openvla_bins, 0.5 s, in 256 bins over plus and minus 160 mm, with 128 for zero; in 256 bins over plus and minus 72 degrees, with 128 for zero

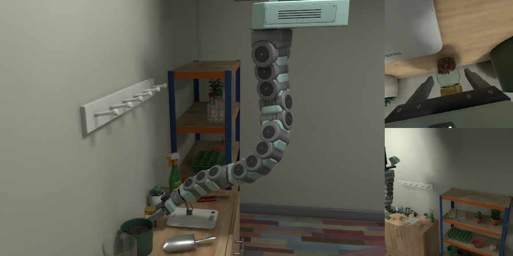R -193 398 1632, -80 55 24, -12 25 -96, 90. Base. Camera 839, -3 -97 -25

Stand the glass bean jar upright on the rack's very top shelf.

123 136 131 128 128 128 117 128 128 128
